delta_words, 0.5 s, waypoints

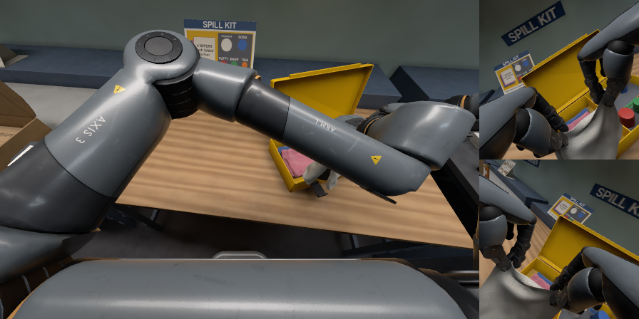R 365 334 308, -23 97 -2, -40 -8 91, 0, tips 16 39 125, 24 54 126, 6 57 124, -14 43 56. L 273 335 277, 16 98 11, 15 8 -99, 0, tips 16 -39 124, 24 -53 126, 6 -52 123, -14 -43 56. Base. Head 0 55. Camera 656, 0 82 57, 100 0 0

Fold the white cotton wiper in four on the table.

R right 14 down 46 near 16 tipnear 6 tipright 2t503521492i499487495m500495497r500500500 L right 9 down 46 near 17 tipnear 6 tipright 2t502482493i499513495m500505498r500500500 B500500500
